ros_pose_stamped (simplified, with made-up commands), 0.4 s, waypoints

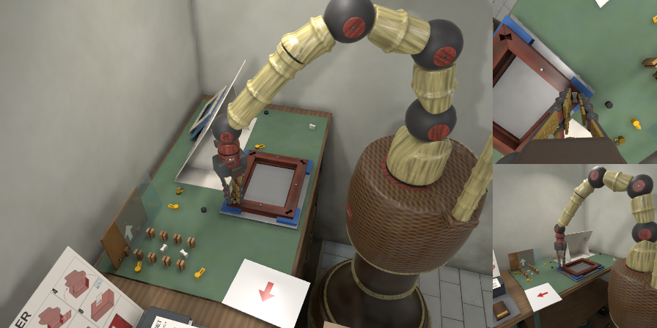R 584 -21 65, -1 0 -100, 91 42 -1, 16. Base. Camera 576 845 1035, -3 -72 -69, -100 7 -3
pose: {position: {x: 0.5845, y: -0.0208, z: 0.0647}, orientation: {x: -0.538, y: -0.843, z: 0.001, w: 0.004}}
gripper: {position: 0.0164}
base: {forward: 0.0000, left: 0.0000, turn_left: 0.000}

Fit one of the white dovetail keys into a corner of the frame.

pose: {position: {x: 0.5889, y: -0.0183, z: 0.0796}, orientation: {x: -0.545, y: -0.838, z: 0.002, w: 0.004}}
gripper: {position: 0.0242}
base: {forward: 0.0000, left: -0.0001, turn_left: 0.000}
